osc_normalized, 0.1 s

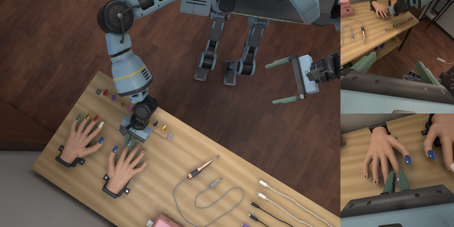R 673 -420 46, 65 -29 -70, -38 -92 2, 13. L 403 49 269, 21 -72 -66, -95 -31 4, 110. Camera 684 -252 1069, -16 -2 -99, -16 99 0

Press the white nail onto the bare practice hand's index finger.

[0.000, 0.000, 0.000, 0.000, 0.000, 0.000, 1.00, 0.000, 0.000, 0.000, 0.000, 0.000, 0.000, -1.00]
